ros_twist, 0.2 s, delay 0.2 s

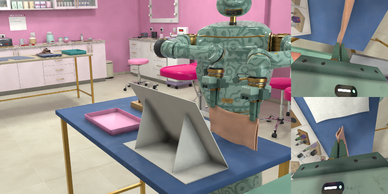R 488 26 152, 9 -1 -100, -84 53 -8, 4. L 592 206 146, 5 -2 -100, -85 53 -6, 4. Base. Camera 1797 394 527, -86 -46 -24, -46 89 -3

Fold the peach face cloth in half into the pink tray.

right_twist: {linear: {x: 0.095, y: -0.224, z: 0.104}, angular: {x: -0.22, y: -0.68, z: 0.71}}
right_gripper: {position: 0.002}
left_twist: {linear: {x: -0.045, y: -0.178, z: 0.101}, angular: {x: -0.23, y: -0.74, z: 0.75}}
left_gripper: {position: 0.000}
cmd_vel: {linear: {x: 0.000, y: 0.000}, angular: {z: 0.00}}
